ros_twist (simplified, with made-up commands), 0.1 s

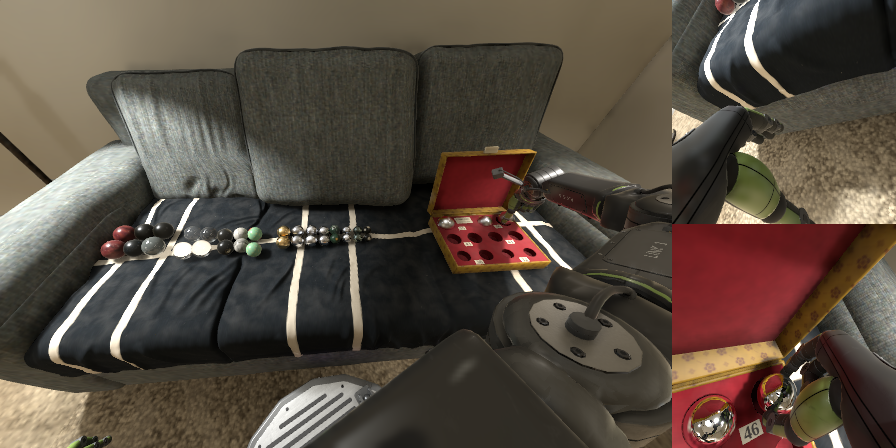R 281 -821 62, -1 0 -100, 30 -95 -1, 25, tips 15 20 124, 15 75 125, 6 45 63, -10 43 56, -22 42 51. L 264 349 -26, 0 0 -100, -100 0 0, 96, tips 15 12 123, 21 -106 124, 4 -106 125, -13 -107 122, -28 -104 102. Base. Head -30 45. Camera 89 -43 580, 61 -35 -71, -50 -87 0

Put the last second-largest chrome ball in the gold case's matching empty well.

right_twist: {linear: {x: 0.000, y: -0.003, z: -0.024}, angular: {x: 0.00, y: 0.00, z: 0.00}}
right_gripper: {position: 0.010}
right_thumb: {thumb_x: -0.005, thumb_y: -0.065, thumb_z: 0.015}
right_index: {index_x: -0.010, index_y: 0.065, index_z: 0.015}
right_middle: {middle_x: 0.000, middle_y: 0.000, middle_z: 0.000}
right_ring: {ring_x: 0.000, ring_y: 0.000, ring_z: 0.000}
right_little: {little_x: 0.000, little_y: 0.000, little_z: 0.000}
left_twist: {linear: {x: 0.000, y: 0.000, z: 0.000}, angular: {x: 0.00, y: 0.00, z: 0.00}}
left_gripper: {position: 0.096}
left_thumb: {thumb_x: 0.000, thumb_y: 0.000, thumb_z: 0.000}
left_index: {index_x: 0.000, index_y: 0.000, index_z: 0.000}
left_middle: {middle_x: 0.000, middle_y: 0.000, middle_z: 0.000}
left_ring: {ring_x: 0.000, ring_y: 0.000, ring_z: 0.000}
left_little: {little_x: 0.000, little_y: 0.000, little_z: 0.000}
cmd_vel: {linear: {x: 0.000, y: 0.000}, angular: {z: 0.00}}
head: {pan: 0.00, tilt: 0.00}
